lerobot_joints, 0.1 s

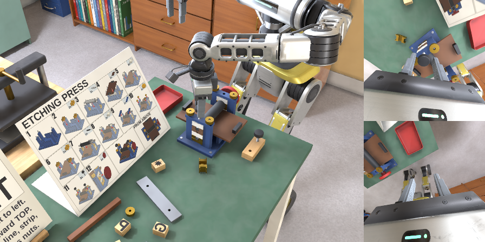R joints 131 49 -102 118 -57 95 -112, 335 -175 1122, 0 0 -100, -1 -100 0, 48. L joints 108 26 -108 86 -73 82 -160, 490 111 996, 0 0 -100, -58 -81 0, 42. Torso joints 407. Base. Camera 1111 743 1761, -48 -55 -68, -75 66 0
{"right_j1.pos": 131.3, "right_j2.pos": 49.0, "right_j3.pos": -102.4, "right_j4.pos": 118.1, "right_j5.pos": -57.2, "right_j6.pos": 94.6, "right_j7.pos": -112.1, "right_grip.pos": 44, "left_j1.pos": 107.9, "left_j2.pos": 26.1, "left_j3.pos": -107.9, "left_j4.pos": 85.6, "left_j5.pos": -72.9, "left_j6.pos": 82.1, "left_j7.pos": -159.7, "left_grip.pos": 38, "t1.pos": 406.8, "forward.pos": 0.0, "left.pos": 0.0, "turn_left.pos": 0.0}

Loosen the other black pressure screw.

{"right_j1.pos": 131.3, "right_j2.pos": 49.0, "right_j3.pos": -102.4, "right_j4.pos": 118.0, "right_j5.pos": -57.2, "right_j6.pos": 94.6, "right_j7.pos": -112.1, "right_grip.pos": 44, "left_j1.pos": 108.0, "left_j2.pos": 26.1, "left_j3.pos": -107.9, "left_j4.pos": 85.6, "left_j5.pos": -72.9, "left_j6.pos": 82.0, "left_j7.pos": -159.7, "left_grip.pos": 2, "t1.pos": 406.8, "forward.pos": 0.1, "left.pos": 0.0, "turn_left.pos": 0.0}
